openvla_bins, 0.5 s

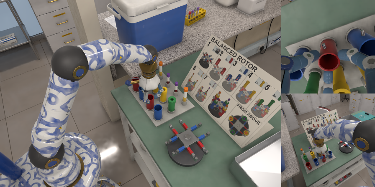R 43 17 1006, 6 65 76, 36 -72 59, 36, tips 0 -25 147, 24 14 147, -22 13 147. Camera 1741, -7 -65 -76

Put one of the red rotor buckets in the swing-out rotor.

127 112 108 128 128 128 34 128 133 126 122 124 126 133 125 126
